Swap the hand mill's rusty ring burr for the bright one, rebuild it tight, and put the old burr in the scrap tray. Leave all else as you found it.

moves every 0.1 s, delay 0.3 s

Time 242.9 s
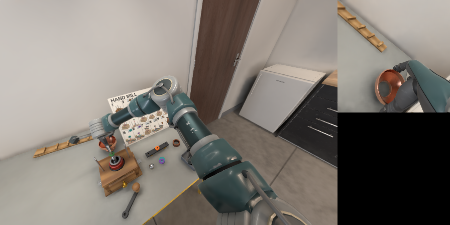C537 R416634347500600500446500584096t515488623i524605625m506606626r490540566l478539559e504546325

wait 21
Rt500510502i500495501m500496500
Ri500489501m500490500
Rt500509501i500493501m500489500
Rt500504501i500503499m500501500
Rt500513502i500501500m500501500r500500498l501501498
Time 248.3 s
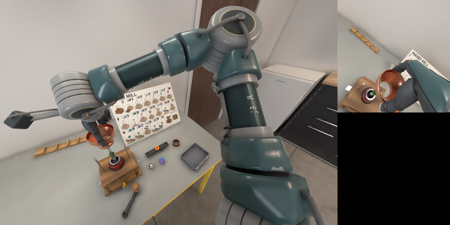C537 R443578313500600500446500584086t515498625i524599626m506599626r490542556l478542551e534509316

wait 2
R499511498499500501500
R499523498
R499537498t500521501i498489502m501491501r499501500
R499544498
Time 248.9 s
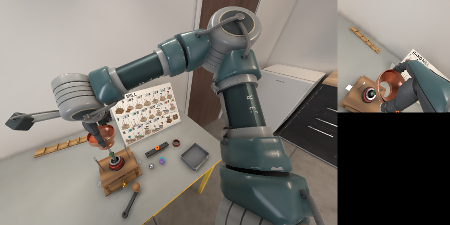C537 R443578313500600500446500584086t515498625i524599626m506599626r490542556l478542551e534509316

R500546498e486519511
R500543498e487518510
R500533498e489515507
R500524498e492513506
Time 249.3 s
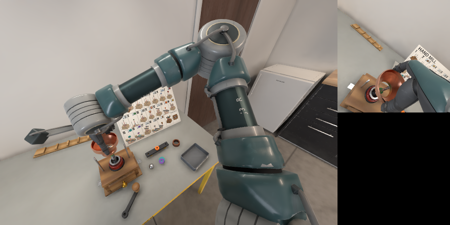C537 R443591313500600499446501584086t515498625i523599626m506599626r490543556l478542551e530514320

R500516499e495509504
R500514499e496508504
R499508498e498505503
R499503498e499502501
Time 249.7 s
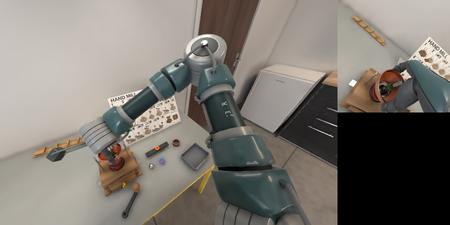C537 R443606312499600499446501584086t515498625i523599626m506599626r490543556l478542551e526520323

hold
hold
hold
R500501499t501510501i499494501m500495500
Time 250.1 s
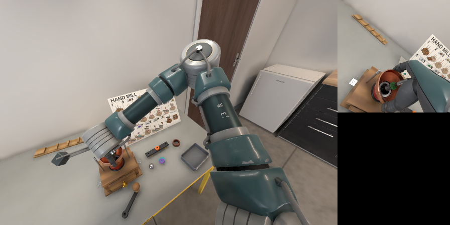C537 R443609312499600499446500584086t515498625i523599626m506599626r490543556l478542551e524522324

Rt500499500i500499500m500499500
R500500499i500501500m500501500
R500498499t500499500i500502500m500502500
R500489498t500499500i500502499m500503500
R500481498t500498500i500502499m500503500
R500478498t500493499i500503499m500504500r500499502l500498503
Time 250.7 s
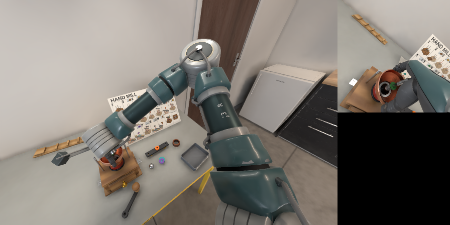C537 R443609312499600499446500584089t514495624i524600626m506599626r490543556l478542551e524522323

R500482499m500504500r500498506l500499503
R500489499i500505498m500503499r500499505l501498505
Ri500504499l501499503
Rr500500502
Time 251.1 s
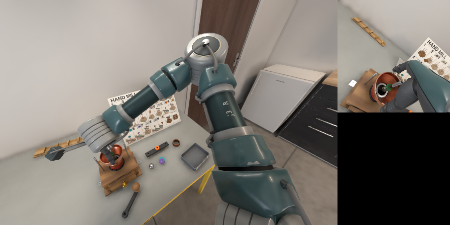C537 R443603312499600499446501584096t514491624i523601626m506604626r490542557l478541552e526519322

Rt501500500r500500502l500500502
Rr500500502
Rr500500502
Rr500500502l500500502
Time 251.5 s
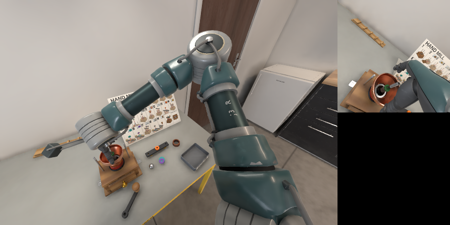C537 R443601312499600499446501584096t514488623i523605625m506606625r490541562l478540556e527518322

hold
Rr500499501l501500501
hold
Rr500499501l501499501
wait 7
R510493506t500509501i500492501m500495500
R521487513t500515501i500487501m500489500
R534492521t500515501i500486501m500488500e546502502
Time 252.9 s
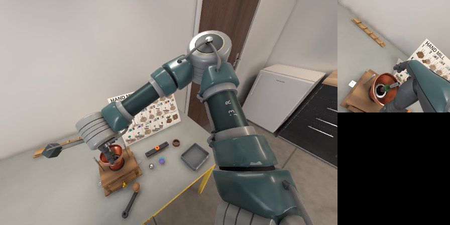C537 R443601312499600499446501584096t515488623i524606624m506606625r490540566l479539560e527518322

R540505525t499513500i500488500m500488500e549510503
R540521526t499513500i500488500m500488500e547522507
R536532524t500514500i500489500m500488500e542536511
R534538522t500512500i500489500m500488500e542548511
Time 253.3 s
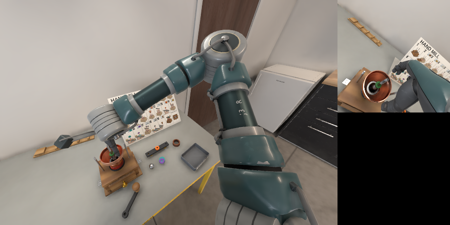C537 R451598317499600499446501584078t516502624i523593625m506596625r490540566l479539560e538518322

R534538521501500499500t500503500i500495500m500488500e541549506
R535537521t500502500i500495500m500495500e544549500
R534537521t500502500i500497500m500496500e540541495
R532536521t500504499i500496499r500500499l500500499e537537491
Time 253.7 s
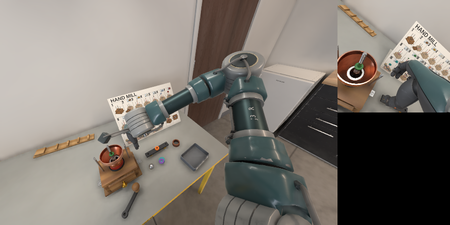C537 R466609328499600498446501584048t515517624i523579626m506582625r490540566l479539560e556531325

R529532519t500501500i500499500r501500500l500501500e531528489
R523525514t500504499i500497499m500498499r500500499
R516517509t500499500i500501500m500499500r500500501
R508509504r499500500
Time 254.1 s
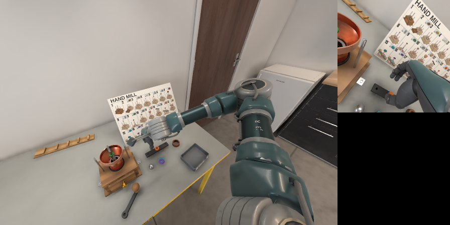C537 R479625336500600499445501584039t515520624i523574625m506574625r490540566l479539560e572548324

Ri500501501l500499500
hold
hold
Rr501500500
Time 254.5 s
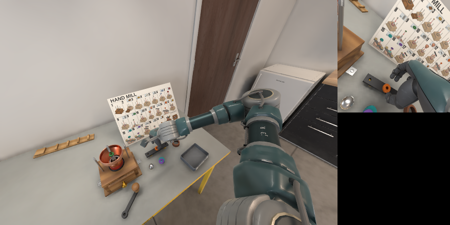C537 R487632341500600499446500584037t515521624i523573625m506573625r490540566l479540560e578554321

hold
R499498499
hold
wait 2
R500507498500499499500
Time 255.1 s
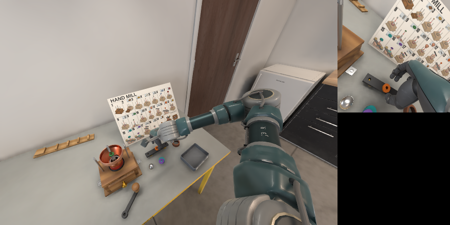C537 R487632341500600499446500584038t515520624i523573626m506573625r490540566l478539560e578554321

R500514498500498499500e500509501
R500518498e500514501
R500516499
R500514499
R500512499
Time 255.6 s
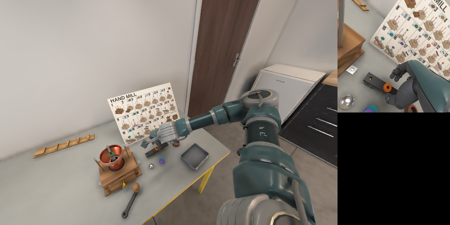C537 R487635341501600499444501583038t515520624i523573626m506573625r490540566l478539560e578555321

R500507498
hold
R500499499
hold
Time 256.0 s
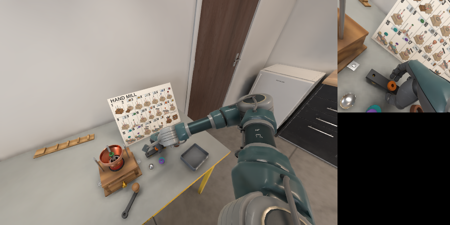C537 R487641341501600499444501583038t515520624i523573626m506573625r490540566l478539560e577559322

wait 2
Rt500502500i500496499m500497500
Rt500508500i500494499m500492500
Rt500511500i500494500m500489500
Rm500495500
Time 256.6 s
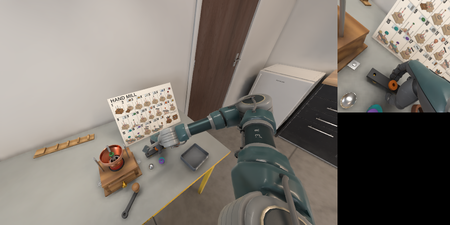C537 R487642341500600499444501583038t515520624i523573626m506573625r490540566l478539560e577559322

Rt500499500i500496500m500501500
Rt500499500m500499499
Rt501505499m500495498r500500499l501501499
Rt501512497i500496499m500492498r500500497l501500497
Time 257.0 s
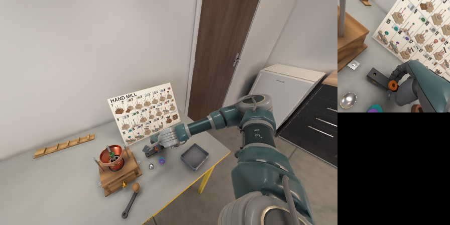C537 R487642341500600499444501583024t515528624i523567626m506566626r490540566l478539560e577559322

Rt502516496i499495499m500492498
Rt501515496i499495498r500500497l501500497
R499498499i499494498r500500497l501500497
R499488499
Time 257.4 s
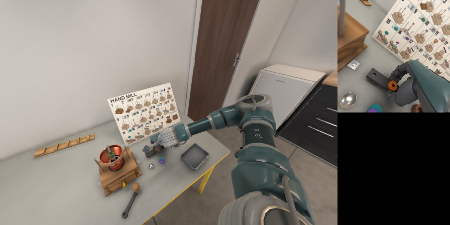C537 R487642341500600499444501583022t515528624i524565625m506564625r491540564l479539558e577559322

R499476497r500500497l500500498
R496465491
R492459485m500492497r499500497l500500498
R488455480
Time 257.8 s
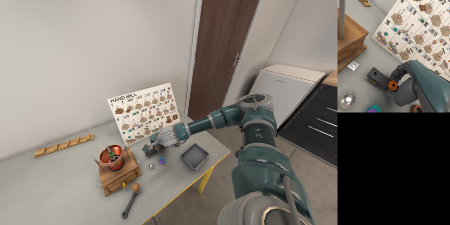C537 R487639341500600499444501583021t515528624i523565625m506564626r491540561l480539555e577559322

R486454478500500500500e493482502
R485454476m499492497r500501499l500501499e491479503
R485454476e488478503
R486454475e487477502
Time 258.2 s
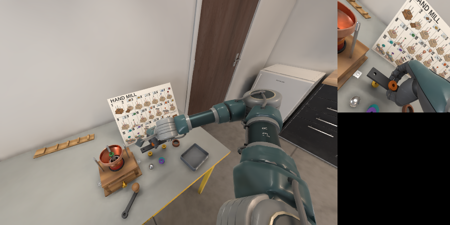C537 R483623335500600499444501583021t515528624i523565625m507564626r490539558l479539553e578554321

R485453476r500501499l500501499
R483454475500500500500
R479457476
R470464478500501500500r500502499l500501499
